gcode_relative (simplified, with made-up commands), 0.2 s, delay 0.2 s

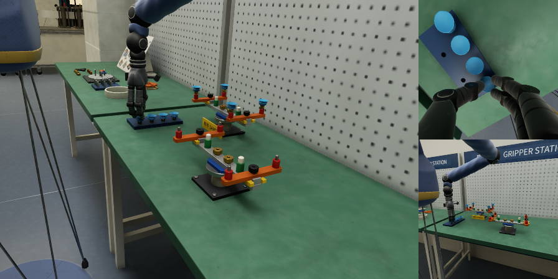R 492 104 64, 1 0 -100, -58 -81 0, 11, tips 0 -18 177, 15 15 178, -15 16 178. Base. Camera 152 -1046 446, 46 80 -38, 88 -48 6

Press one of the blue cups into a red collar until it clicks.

G91 G1 X-1.3 Y-26.3 Z23.4 A0.1 B0.0 C-3.4 S0.0
M100 (thumb) 0.0 -2.7 1.0
M100 (index) 0.0 1.2 0.8
M100 (middle) 0.0 1.3 1.5
